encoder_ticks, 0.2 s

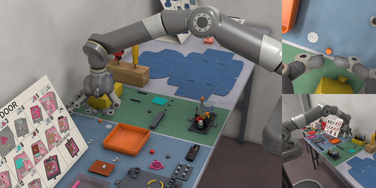R joints 1 65 20 53 -42 76 -29, 786 100 38, 0 0 -100, 91 41 0, 15, tips 0 -21 158, 30 124 158, 0 18 160, -30 125 157. Torso joints 733. Base. Camera -36 1360 1002, 39 -77 -50, -89 -46 1
2062,2786,2279,2654,1573,2917,1721,15,0,-21,158,30,124,158,0,18,160,-30,125,157,733,0,0,2048

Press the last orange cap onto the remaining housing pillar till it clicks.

2061,2802,2278,2653,1576,2898,1728,16,0,-21,159,30,126,155,0,18,160,-30,125,157,733,0,0,2048
